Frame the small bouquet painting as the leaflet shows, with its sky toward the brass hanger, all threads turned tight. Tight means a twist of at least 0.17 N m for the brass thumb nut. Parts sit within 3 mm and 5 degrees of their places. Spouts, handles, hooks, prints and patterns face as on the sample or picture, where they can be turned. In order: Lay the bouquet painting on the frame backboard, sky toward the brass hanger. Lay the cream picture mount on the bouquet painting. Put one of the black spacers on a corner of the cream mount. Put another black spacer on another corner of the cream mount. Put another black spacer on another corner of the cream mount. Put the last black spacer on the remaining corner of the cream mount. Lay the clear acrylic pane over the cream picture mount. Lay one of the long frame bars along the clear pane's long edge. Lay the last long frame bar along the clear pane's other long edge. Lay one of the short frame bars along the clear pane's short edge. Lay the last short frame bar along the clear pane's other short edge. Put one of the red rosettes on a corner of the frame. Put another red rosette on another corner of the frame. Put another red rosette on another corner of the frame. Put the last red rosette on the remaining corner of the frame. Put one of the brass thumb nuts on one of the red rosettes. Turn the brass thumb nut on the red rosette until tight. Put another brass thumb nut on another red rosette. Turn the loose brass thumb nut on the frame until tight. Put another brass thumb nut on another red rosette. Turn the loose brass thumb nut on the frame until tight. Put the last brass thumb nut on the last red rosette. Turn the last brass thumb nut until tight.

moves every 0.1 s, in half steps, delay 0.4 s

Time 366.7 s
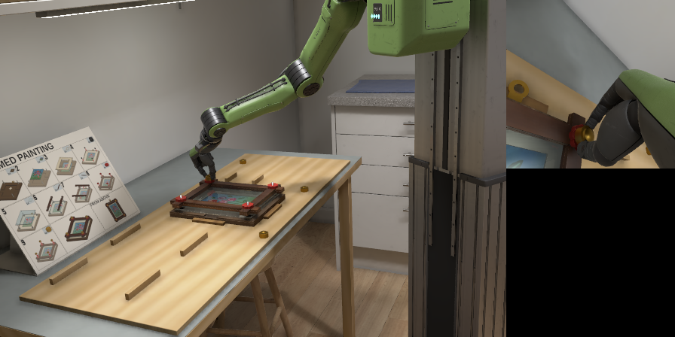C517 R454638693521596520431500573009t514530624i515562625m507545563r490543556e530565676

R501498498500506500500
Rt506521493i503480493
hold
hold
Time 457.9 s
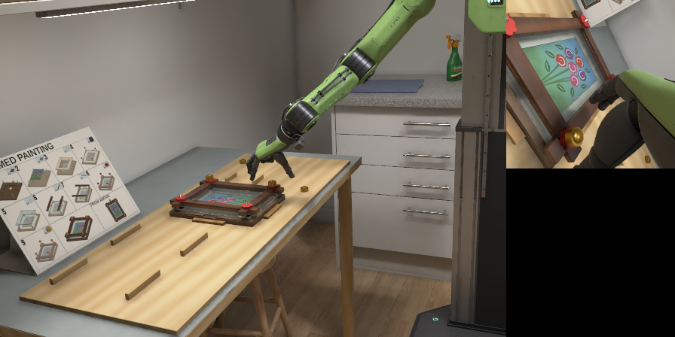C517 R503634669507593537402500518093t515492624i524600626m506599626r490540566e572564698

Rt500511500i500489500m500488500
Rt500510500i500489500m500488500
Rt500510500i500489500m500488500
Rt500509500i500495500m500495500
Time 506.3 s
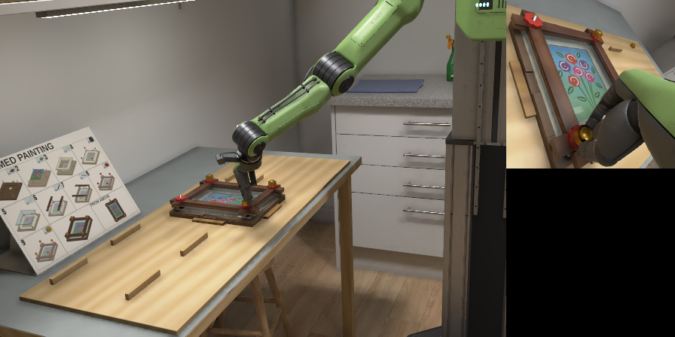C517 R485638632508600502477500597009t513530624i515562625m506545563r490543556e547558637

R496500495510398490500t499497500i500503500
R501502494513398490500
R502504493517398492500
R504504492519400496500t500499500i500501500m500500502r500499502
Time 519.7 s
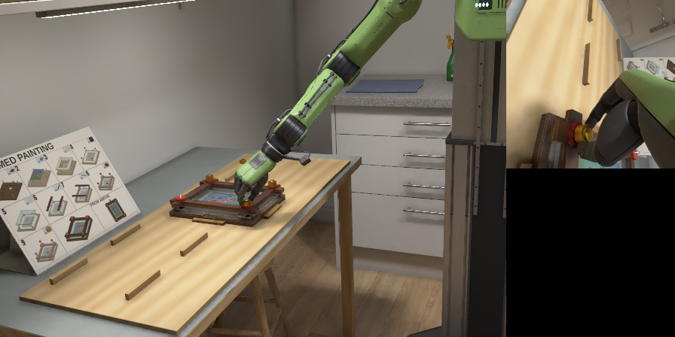C517 R484638632481591536411500454008t514530624i516563625m506543568r490540560e558563678

R498496504480612507500t505517495i501485495m500501498r500501499
R498498504484610509500
R500498503488606511500
R500498503492600513500m500501499r500501499
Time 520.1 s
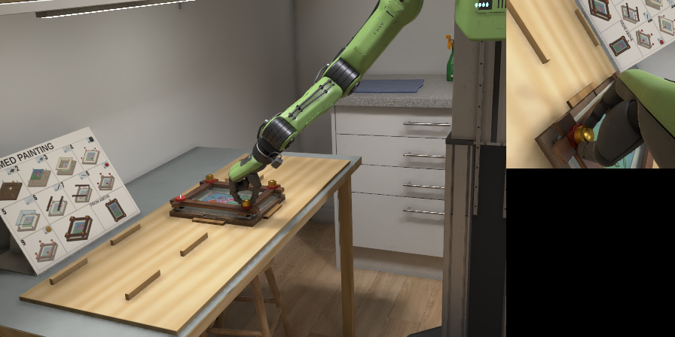C517 R484638632508597521406500533008t513530624i516563625m506543565r490541557e555566662

R501498502496570508500
R500498500498530504500
R500498500
hold
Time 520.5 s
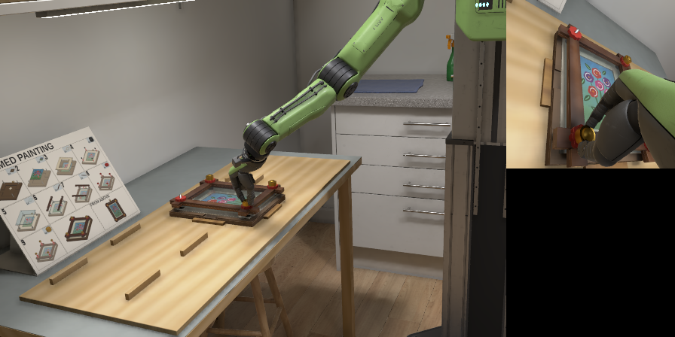C517 R484638632510599504457500590009t514530624i515563625m506545563r490542556e549562643

R500498500500498500500t504515496i502486496
R499500498500480497500t502507498i501494498
R497500500502452493500t499500500i500501500
R497498500506424491500t499498500i500501500
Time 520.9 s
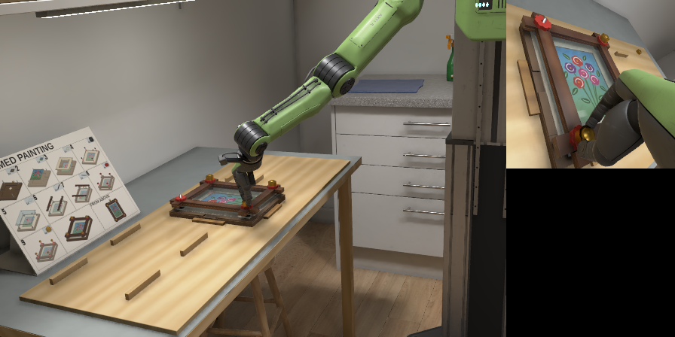C517 R484638632508600503470500595009t514530624i515563625m506545563r490543556e548560639

R499500498507402490500t499497500i500502500
R500502497513392490500t499497500i500503500
R504502495517390490500
R505502494522390493500
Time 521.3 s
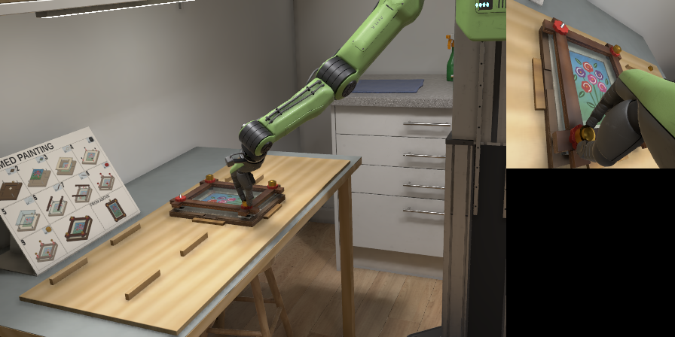C517 R484638632511599508441500581012t515528624i515565625m506545563r490543556e551564648

R505504494523390498500t500499500m500499505r500498504
R509504496525390504500t501500500m500499506r500497506
R509504498524392509500m500500506r500498508
R510504500524392515500t501500500m500498505
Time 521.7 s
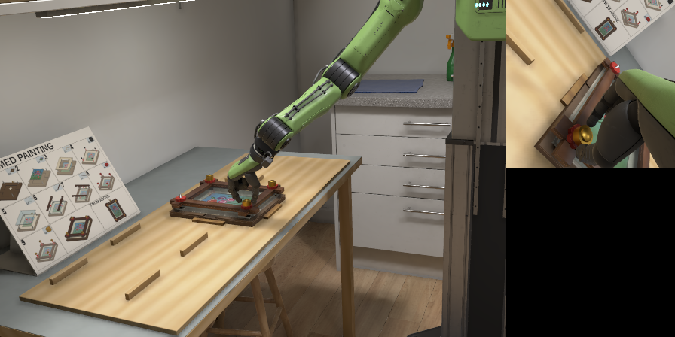C517 R484637632503596528401500512016t514526624i515568625m506545563r490543556e556566667

R511504502522390519500m500499504r500500504
R510506503518392524500m500499504
R509508508514396529500r500500502
R506508511509404536500
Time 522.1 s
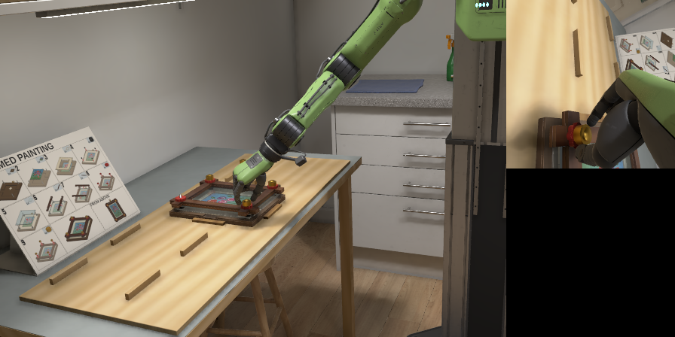C517 R485638632470589535423500436016t515525624i515568626m507544569r490540563e559561682

R507506512502412543500m500501502
R507502510498440534500
hold
R502498499500496503500
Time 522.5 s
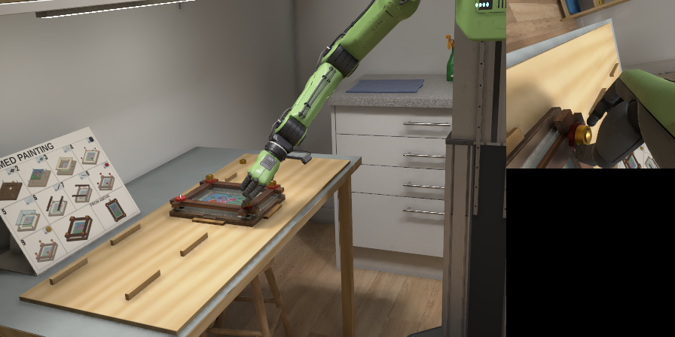C517 R485639632434575507490500400015t515525624i515568626m507543573r490540566e559556692

hold
R500500500t500502500i500498500
Rt500505500i500495500
Ri500495500
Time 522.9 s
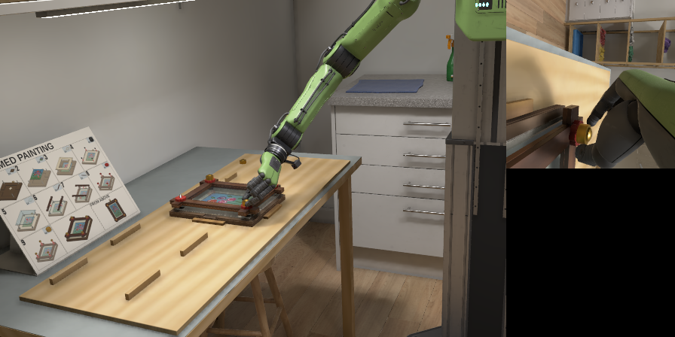C517 R485638632424564487517500401016t515525624i515568626m507544574r490540566e560557692

Rt500505500i500494500
Rt500502499i500497499
R499500498501508494500t501509497i502490497m500500498r500500498
R498498497502516489500t502517495i503483494m500500497r500500497
R496498495500526483500t502520494i503480493
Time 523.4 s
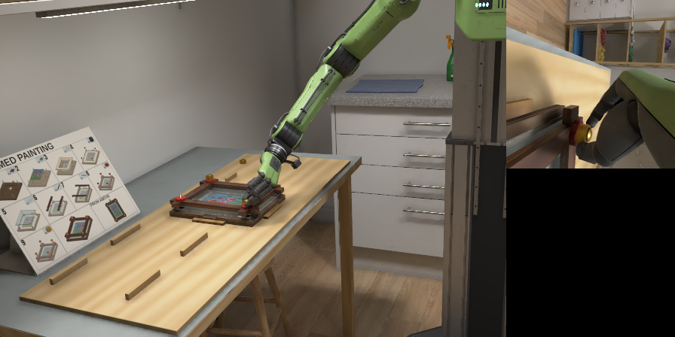C517 R485638632424564487517500401011t515529625i515565626m507544575r490540566e560557692

R498496494499538478500m500500497r500500497
R498496494500546477500m500500497r500500497
R496496495499550478500m500500497
R495496494496554481500m500500497r500500497
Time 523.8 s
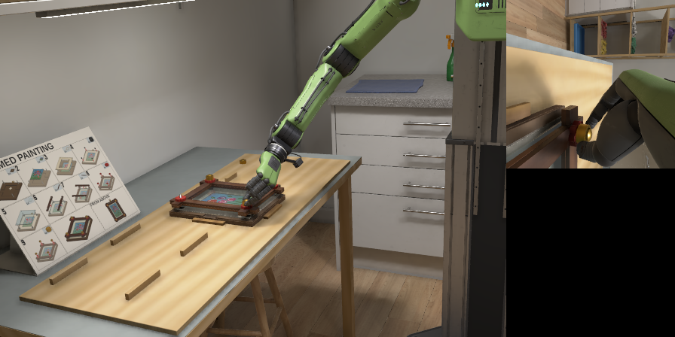C517 R485638632428570496506500400009t515530624i515563625m507544572r490540564e560556692

R496496495494558482500
R495496496492558483500m500500497r500501497
R496498498492558486500
R496496498490560487500m500500497r500501498
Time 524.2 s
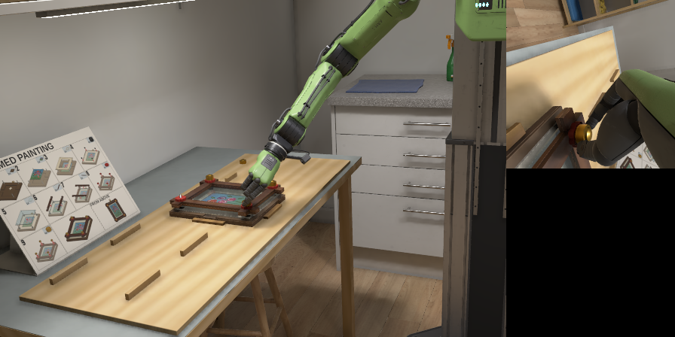C517 R485638632444580518469500405009t515530624i515563625m507544569r490540560e559556691

R494496499489560488500
R497498500492542493500m500500497r500501499
hold
hold
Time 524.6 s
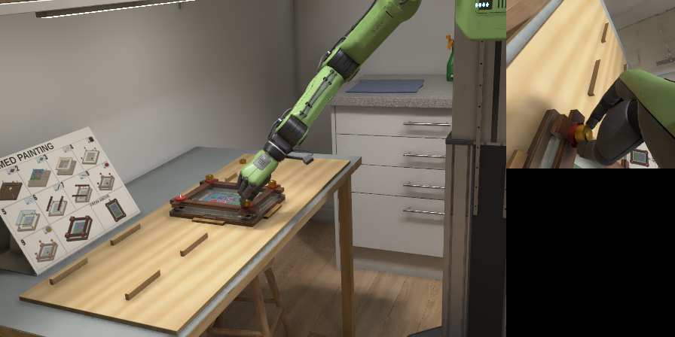C517 R485638632465587533431500428009t515530624i515563625m507544566r490541557e559561684

R500498500497510500500
R500498500496520498500
R499498498495522496500
R500498500495522496500
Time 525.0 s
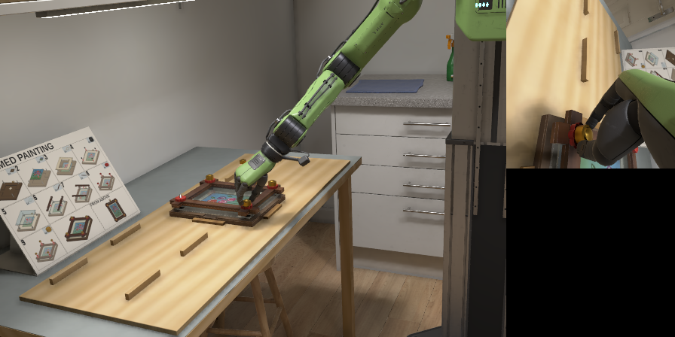C517 R485638632474590536419500442009t515530624i515563625m507544563r490542557e559562681

R500498500495522496500
R500498500496524498500
R500498500494524499500
R500498500494522499500
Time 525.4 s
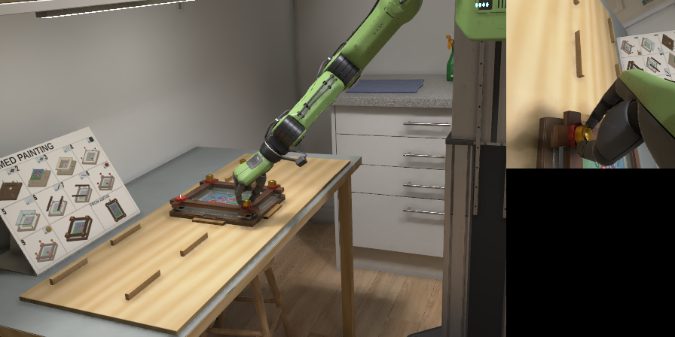C517 R485638632482591536411500455009t515530624i515563625m507544563r490542556e558563678

R500498500497514500500
hold
hold
R500498500497510500500
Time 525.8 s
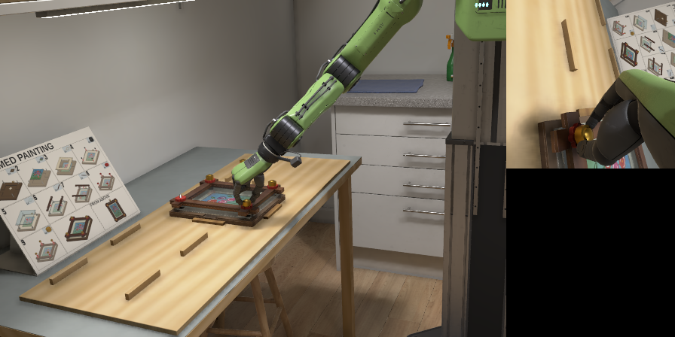C517 R485638632489593535404500471008t515530624i515563625m507544563r490542556e558564675

R500498500494518499500
R500498500494522499500
R500498500494524499500
R500498500494524499500
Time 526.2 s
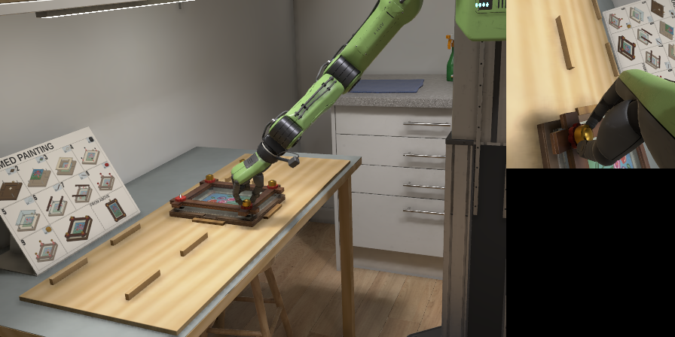C517 R484638632491593534403500476009t515530624i515563625m507544563r490542556e558565674

R500498500494524499500
R500498500494524499500
R501498502496522501500
hold
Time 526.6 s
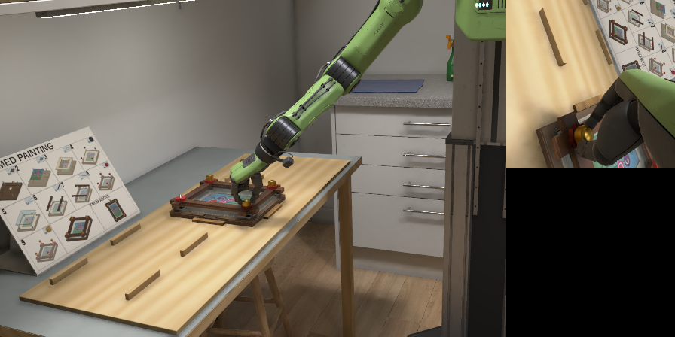C517 R484638632498595531400500493009t514530624i515563625m507544563r490542556e557565671

R500498500500504500500
Rt503519493m499501500r500501499
hold
R500500500500502500500
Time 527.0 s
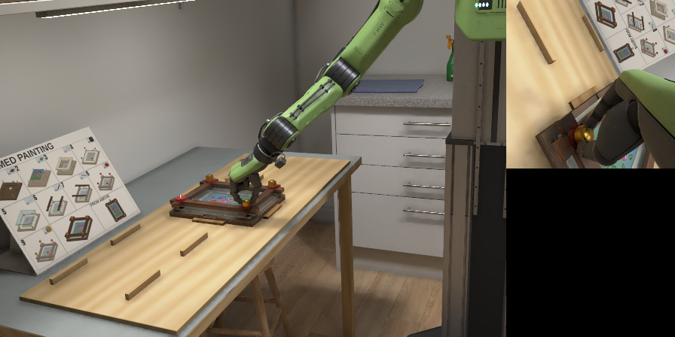C517 R484638632502596528400500507009t514530624i515563625m507544563r490542556e557566668

R501500502497510500500
R501498502496520501500
R501498502496524501500
R501498502496524501500
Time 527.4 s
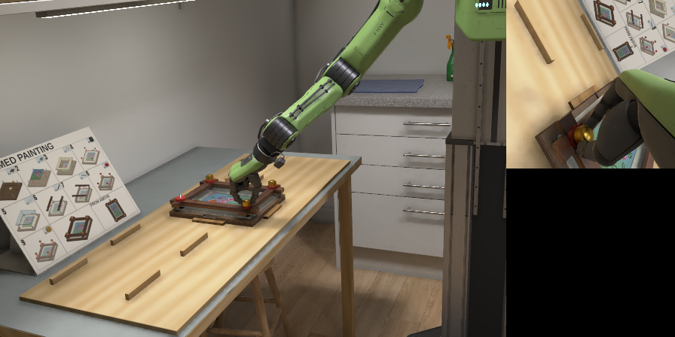C517 R484638632502596528400500508009t514530624i515563625m506545563r490543556e556566667

R501498502496524501500
R501498502496524501500
R501498502496524501500
R501498502497522502500
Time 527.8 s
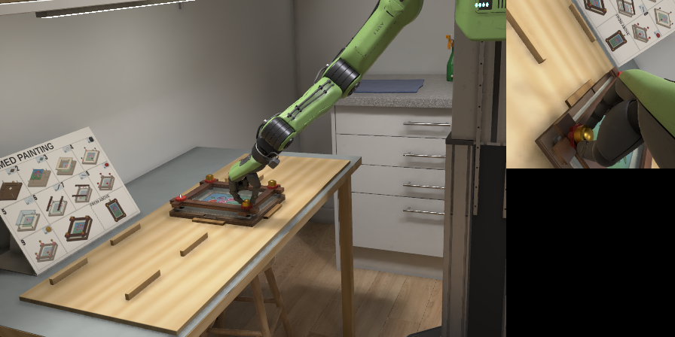C517 R484638632506597524403500523009t515530624i515563625m506545563r490543556e556566665

hold
R501500502498504501500
hold
Rt504520494i503482494
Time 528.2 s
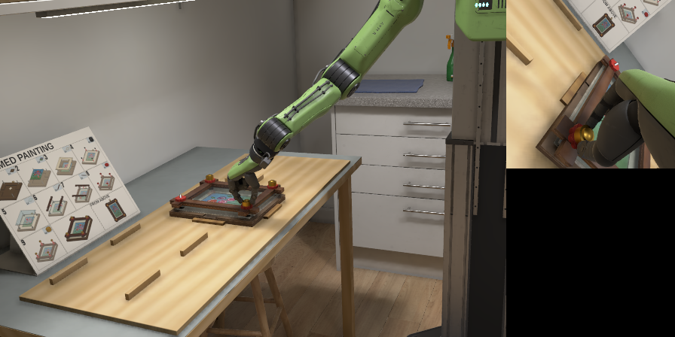C517 R484638632509598520408500539009t514530624i515563625m506545563r490543556e555566661

R501498502500502500500
R501498502500510500500
R502498499498518501500
R502498499497522502500
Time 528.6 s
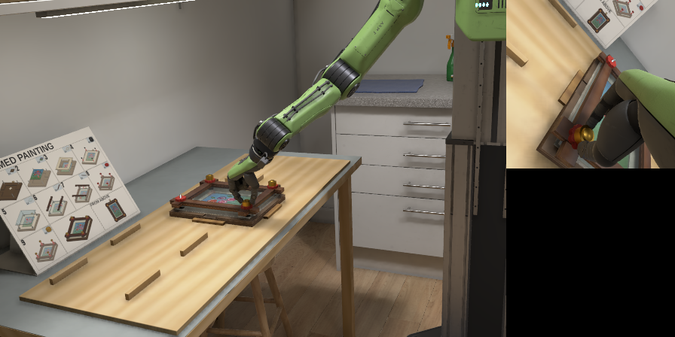C517 R484638632509598519409500541009t514530624i515563625m506545563r490543556e555566661

R502498499497524502500
R502498499497524502500
R499498498497522502500
R499498498497522502500t506519494
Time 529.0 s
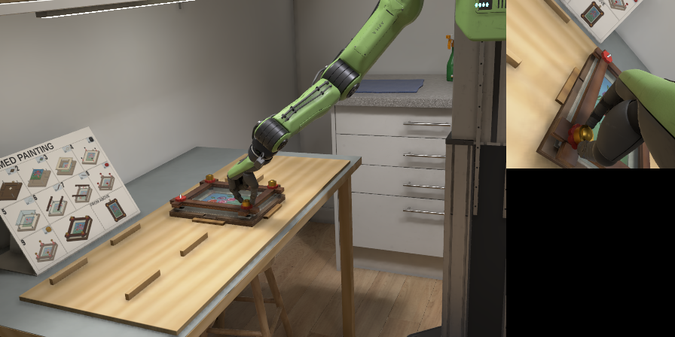C517 R484638632510598517414500551009t514530624i515563625m506545563r490543556e554566658

R498498497497522502500
R499498498498514501500
hold
Rt509520493
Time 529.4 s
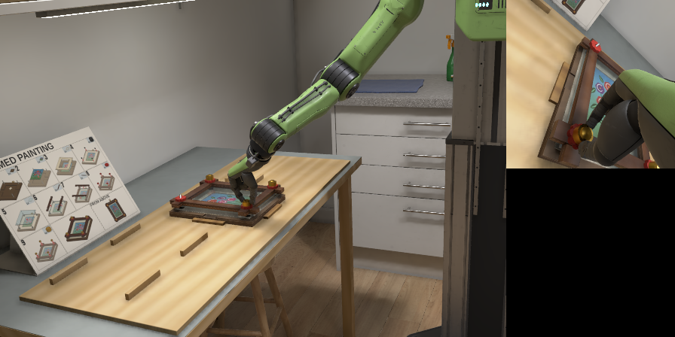C517 R485638632511599513424500565008t512531624i515563625m506545563r490543556e553565655

hold
R498498497498502501500
R498498497498510501500
R498498497497518502500
R498500497497522502500
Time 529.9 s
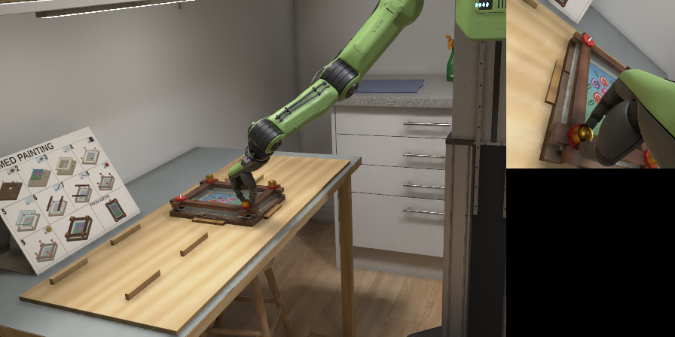C517 R485638632511599512428500570008t512531624i515562625m506545563r490543556e553565653

R498498497497524502500
R498498497497524502500
R496498498497524502500
R496498498497524502500t510520493
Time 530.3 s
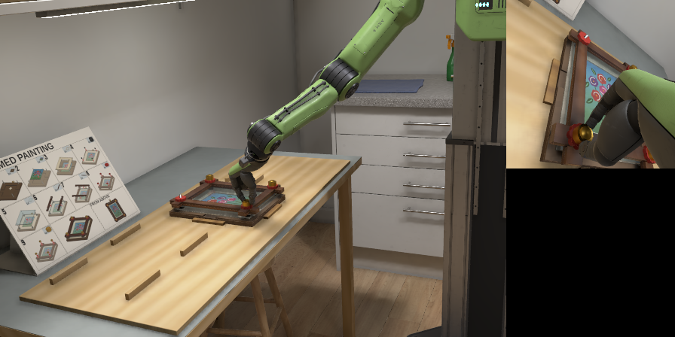C517 R485638632511599510435500576008t513531624i515563625m506545563r490543556e552564650

R498498497500522503500
R498498497498514501500
R498500501
hold
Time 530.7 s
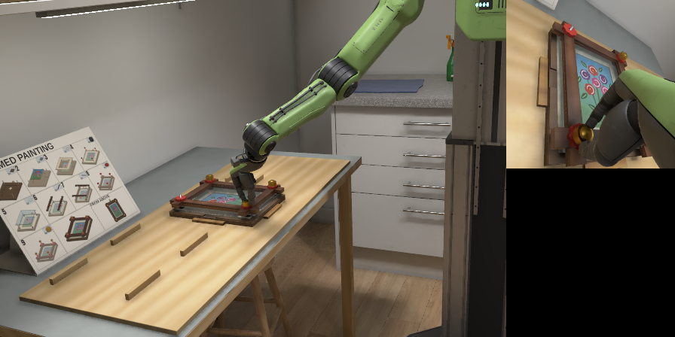C517 R485638632511599506449500586008t512530624i516562625m506545563r490543556e550563645

hold
R498500501500508503500
R500500500500516503500
R500500500500520503500
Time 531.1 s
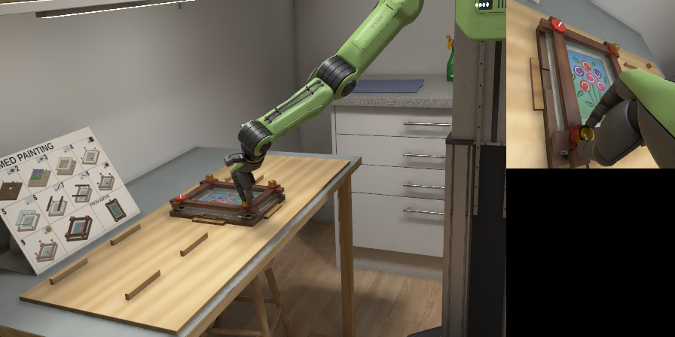C517 R484638632511599505457500590008t515531624i516563625m506545563r490543556e549562643

R500500500500520503500
R501500502500518503500
R501500502500518503500
R501500502500512503500
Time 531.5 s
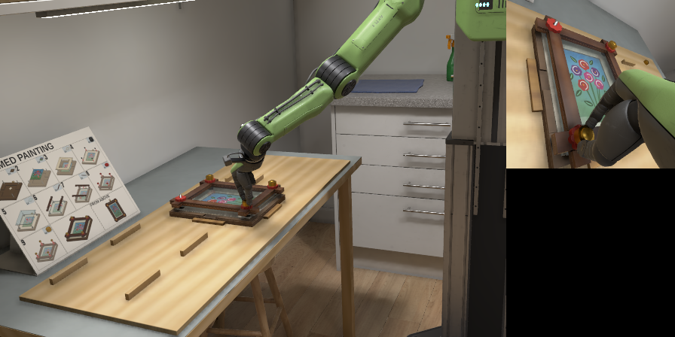C517 R484638632509599504463500593008t515531624i516563625m506545563r490543556e548560641

hold
hold
R498500501502480496500t507515496i501487496
R497500500502454493500t502505499i500496499
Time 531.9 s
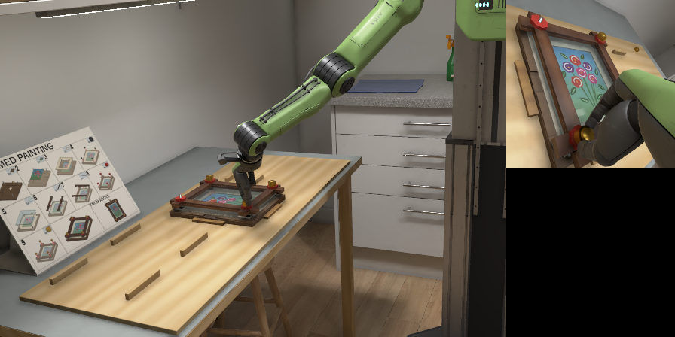C517 R484638632508600502476500597008t514531624i516563625m506545563r490543556e547558638

R499500498504434492500t499499500i500501500
R499500498506420491500t499498500i501502500
R500502497507412490500t498497500i500503500
R502502496511412492500t498497500i500503500
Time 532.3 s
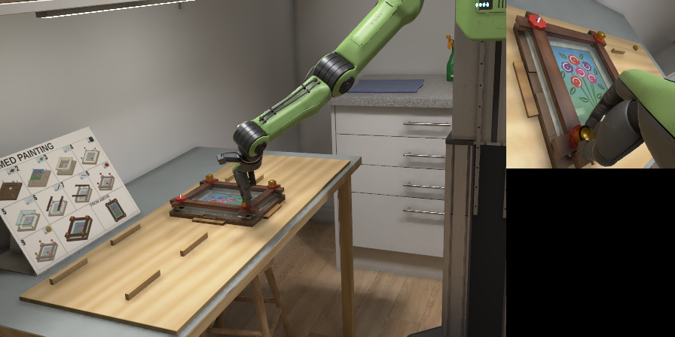C517 R484638632509600503466500594009t515530624i515563625m506545563r490543556e549561642

R501502494512412493500
R502502493514418495500t500498500m500499504r500499503
R502502496510448497500t501499500m500498507r500499505
Rm500498508r500499505
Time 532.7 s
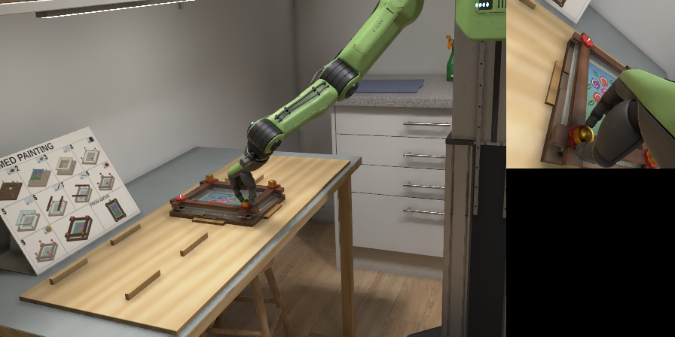C517 R484638632511598515419500558014t514527624i515566626m506545563r490543556e554566658

Rm500500504r500499505
Rm500501504r500499505
R502500499t500504500i500495500m500501504r500498505
Rt500505500i500494500
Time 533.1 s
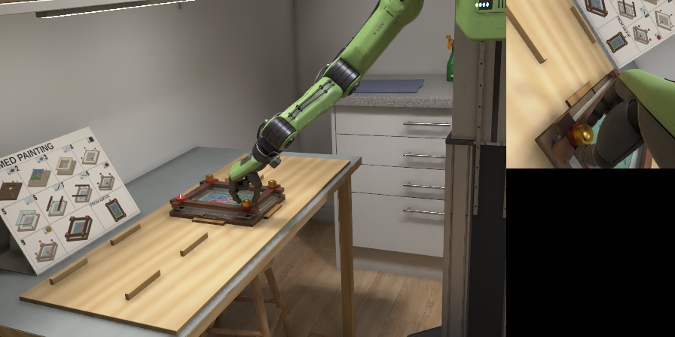C517 R484638632504596527401500514016t514525624i515568626m506543568r490542559e556566666

Ri500494500
Rt500504500i500499499
Rt500504499i500493498
R500500500500504500500t501511497i502486496m500500497r500501498
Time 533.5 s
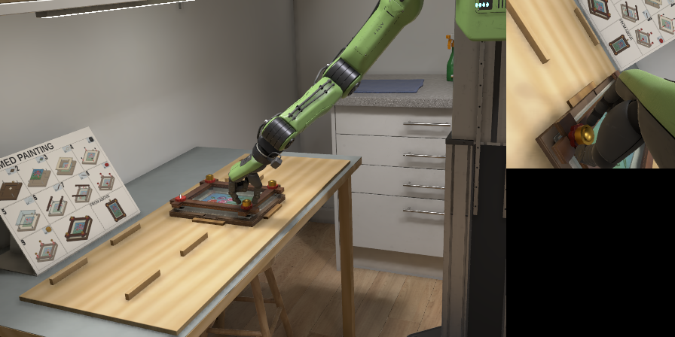C517 R484638632504596526401500514013t515527624i515567626m506543573r490541565e556566666

R500500500498506501500t502518494i503479493r500500497
R500500500498508501500t502519494i504479493m500500497
R500498500498512501500t502519494m500500497r500500497
R500498500497514500500m500500497r500500497
R502500499497512500500m500500497
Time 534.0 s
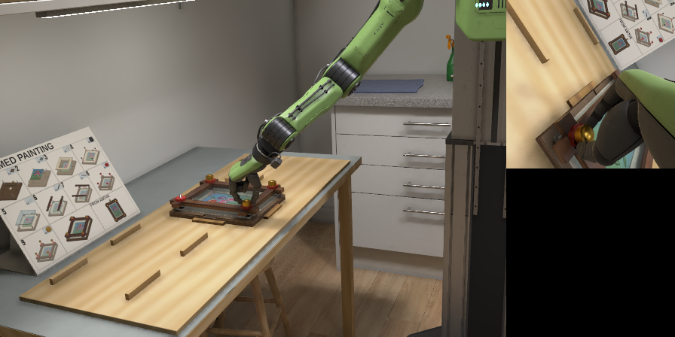C517 R484638632504596526401500516009t515529624i515564625m506544573r490541565e556566666

R502498499498512501500m500500497r500500497
R502498499498514501500
R502498499498514501500m500500497r500501497
R502498499498512501500
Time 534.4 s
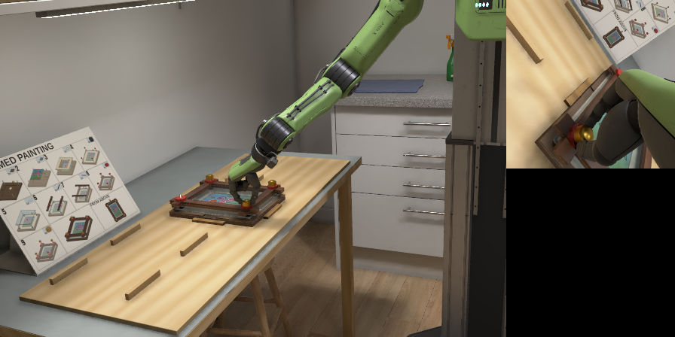C517 R484638632506597524403500525009t515530624i517563625m506544569r490540561e556566664

R502498499497512502500t504519494m500500497r500501498
R502498499498514501500
R502498499498514501500
R502498499498512501500t506519494m500501499r500501499
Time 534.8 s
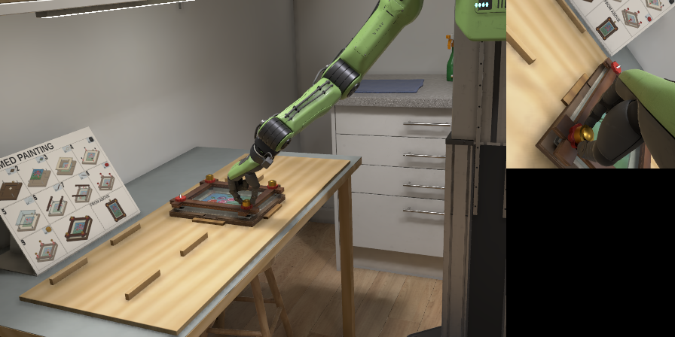C517 R484638632508597521406500534008t514530624i517563625m506544566r490541558e555566662

R503498500498512501500
R503498500498514501500
R502498499498514501500
R501498502498514501500t508519493i501481493r500501500
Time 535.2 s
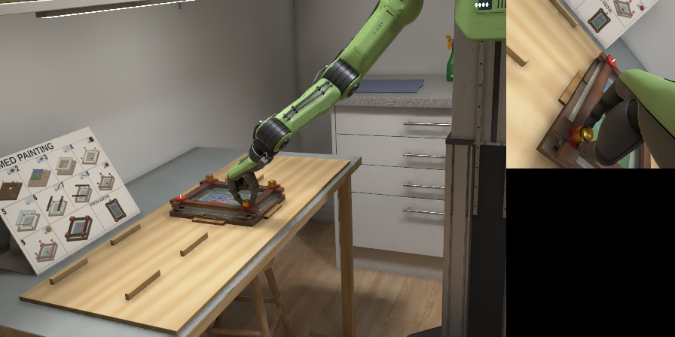C517 R484638632509598519410500543008t513530624i517563625m506544563r490542557e555566660

hold
hold
hold
R502498499498510501500
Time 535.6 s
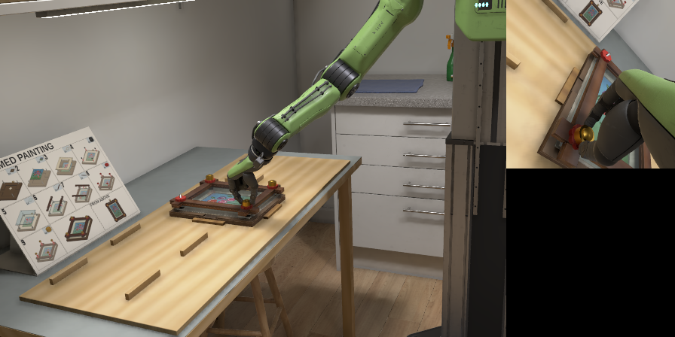C517 R484638632510598516414500551008t512530624i518562625m506545563r490543556e554566658

R502498499497520502500
R502498499497524502500t509520494
R502498499498524501500
R501498502498526501500
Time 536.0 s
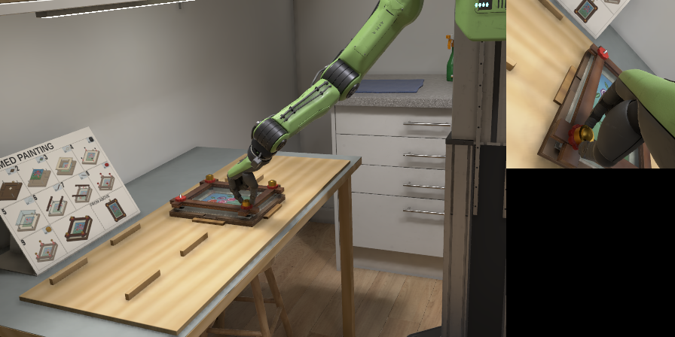C517 R484638632510598516416500554009t513530624i517562625m506545563r490543556e554566658

R502498499498524501500
R502498499497524502500t510520493
R502498499497522502500
R502498499498514501500
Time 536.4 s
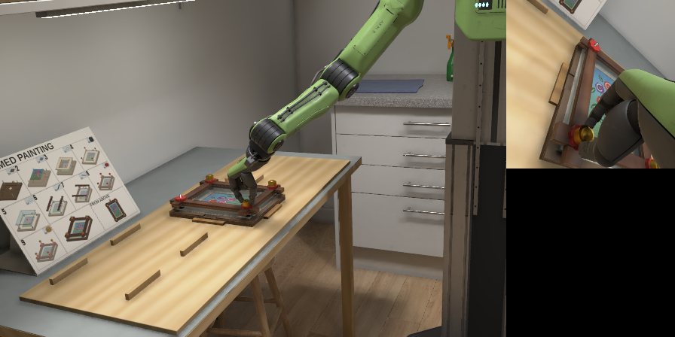C517 R484638632511599512426500567009t513530624i517562625m506545563r490543556e553565653

R502498499500506500500
Rt512520493
hold
R502498499500502500500
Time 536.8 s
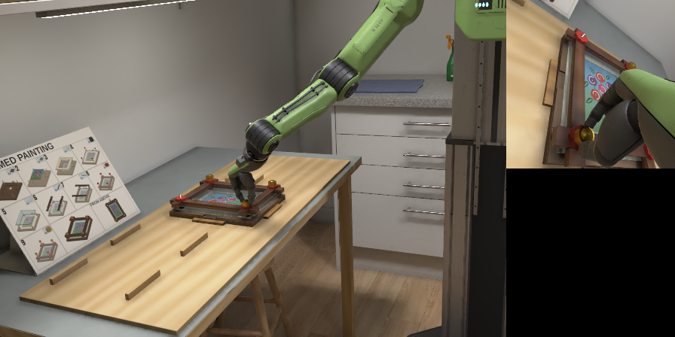C517 R484638632511599509438500578009t513530624i517562625m506545563r490543556e552564650

R502498499498510501500
R502500499500520503500
R502500499500524503500
R502498499500526503500
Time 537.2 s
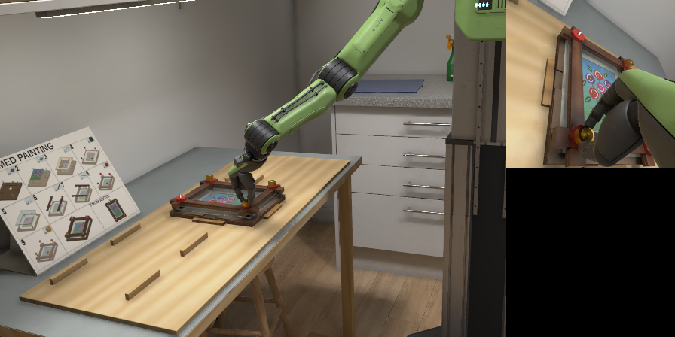C517 R484638632511599509438500579009t513530624i517563625m506545563r490543556e552564649

R502498499500526503500
R502500499500524503500
R503500500500524503500
R503500500500524503500
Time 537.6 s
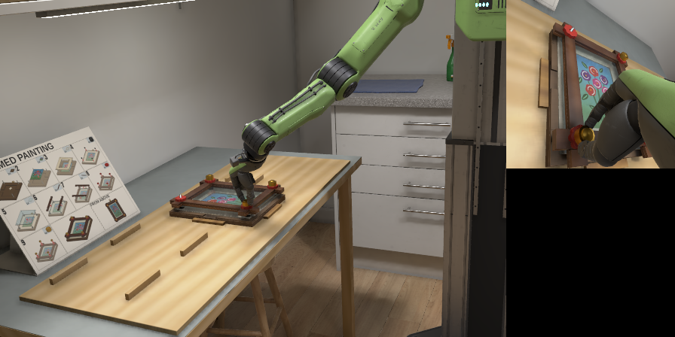C517 R484638632510599506449500586009t514530624i517563625m506545563r490543556e550562645

R503500500500516503500
hold
hold
R502500499502472496500t510516495i501486495
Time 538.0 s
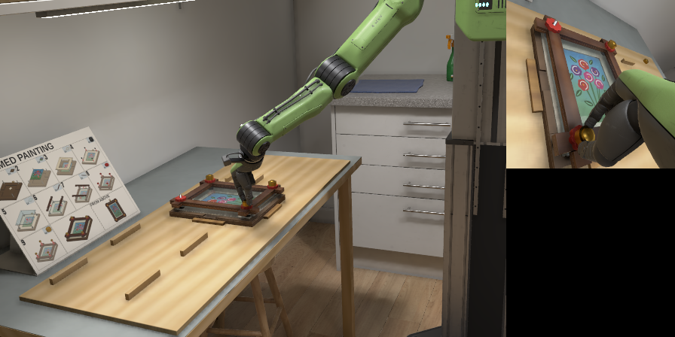C517 R484638632509600503465500594009t513530624i517563625m506545563r490543556e548560640

R500500497504442492500t503505499i500495499
R502500499507414490500t499499500i500501500
R500500497510396490500t498497500i501502500
R501502494514386489500t497496500i500503500
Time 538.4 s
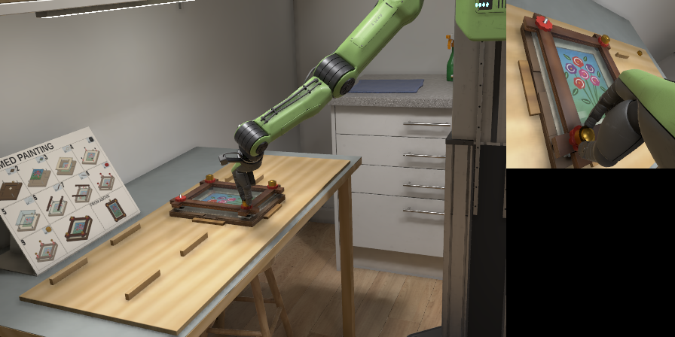C517 R484638632509600503467500594009t513530624i517563625m506545563r490543556e549561642

R502502493518394491500t498496500i500503500
R502502496512434496500t499498500
R500502497504476499500t500499500m500500502r500499501
Rt501500500i499501500m500499506r500498505
